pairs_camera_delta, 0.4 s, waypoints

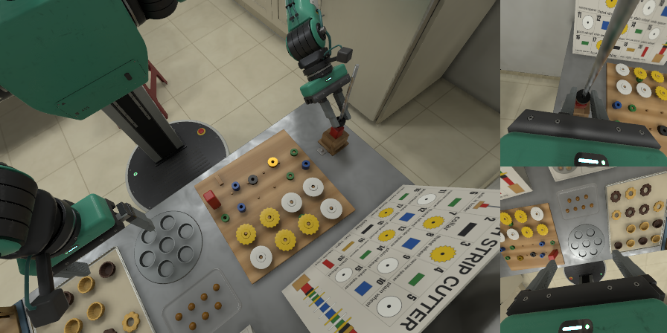R -221 131 427, 12 43 90, -81 56 -16, 110. L 231 -122 670, 49 83 28, -83 54 -14, 27. Camera 1457, -13 -43 -90

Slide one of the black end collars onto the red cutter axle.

R: position x=+0 y=+0 z=+0 rotation rx=+0.0 ry=+0.1 rz=+0.0 | L: position x=+2 y=+8 z=+16 rotation rx=+0.6 ry=-0.2 rz=+0.0 grip=+10
